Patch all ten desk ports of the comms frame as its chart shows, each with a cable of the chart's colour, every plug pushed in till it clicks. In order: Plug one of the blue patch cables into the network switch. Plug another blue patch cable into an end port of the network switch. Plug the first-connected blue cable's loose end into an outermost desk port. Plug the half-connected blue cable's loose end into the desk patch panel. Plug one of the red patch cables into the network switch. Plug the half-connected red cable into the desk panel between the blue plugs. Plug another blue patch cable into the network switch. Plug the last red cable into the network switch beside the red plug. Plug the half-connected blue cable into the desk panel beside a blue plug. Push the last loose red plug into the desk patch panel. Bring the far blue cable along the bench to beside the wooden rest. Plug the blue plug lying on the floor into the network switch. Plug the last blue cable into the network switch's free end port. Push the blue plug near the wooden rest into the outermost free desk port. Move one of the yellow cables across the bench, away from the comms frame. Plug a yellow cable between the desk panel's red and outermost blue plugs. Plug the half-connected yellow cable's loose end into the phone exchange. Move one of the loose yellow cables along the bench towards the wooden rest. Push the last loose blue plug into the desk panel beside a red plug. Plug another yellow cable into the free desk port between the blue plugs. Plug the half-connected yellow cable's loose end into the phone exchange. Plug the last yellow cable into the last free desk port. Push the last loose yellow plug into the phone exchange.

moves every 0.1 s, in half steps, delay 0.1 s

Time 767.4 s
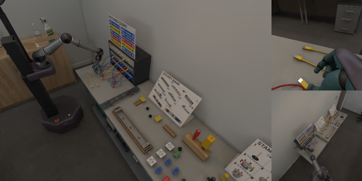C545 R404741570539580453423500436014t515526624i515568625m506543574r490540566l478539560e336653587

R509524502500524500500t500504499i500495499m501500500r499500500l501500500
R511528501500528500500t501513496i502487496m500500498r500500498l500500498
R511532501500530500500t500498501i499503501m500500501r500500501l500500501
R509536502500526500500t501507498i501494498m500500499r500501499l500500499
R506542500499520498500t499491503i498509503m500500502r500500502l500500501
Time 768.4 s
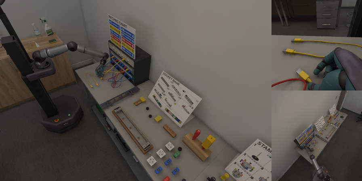C545 R406755570525579444409500459009t515530624i515564625m506544574r490540566l478539559e344675588

R508502479t500499500
R510502476
R508502477
R506502477t499498500
hold
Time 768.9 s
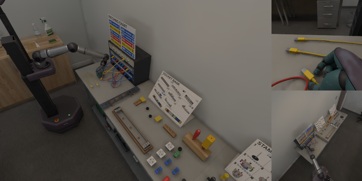C545 R408756567526579445409500458009t516530624i515564625m506544574r490540566l478539559e345677587

Rt498498500
Ri500502501
hold
Rt498499501
hold
R498502494504508499500i499502500
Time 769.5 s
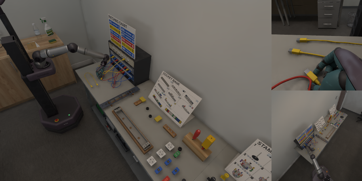C545 R409756565526579444409500458010t515529624i516564626m506544574r490540566l478539559e345677586

R499502490507516496500
R500502487510524493500
R499502488510524493500
R500502492509516495500
Rt500500499
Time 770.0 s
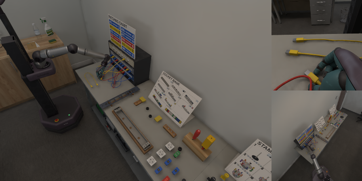C545 R409756564522581446405505469011t514528625i515564625m506544574r490540566l478539559e346679583

R499504496t501501499i499503500
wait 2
Ri499504501
Rt501504500i500500501
R498502499499500502500i500499501
R499504498497500505500i500498501
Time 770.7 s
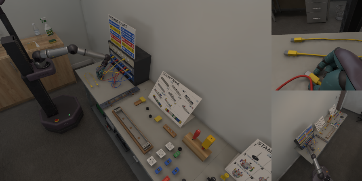C545 R409756563521582447404506472007t515531624i515563625m506544574r490540566l478539559e346679582

Rt500503500i500497500
Rt500503500i500498500
R499502498501500502500t500504499i500495499m500500499r500500499
Rt501510497i502489497m500500497r500500497l501500498
Rt501514495i502484495
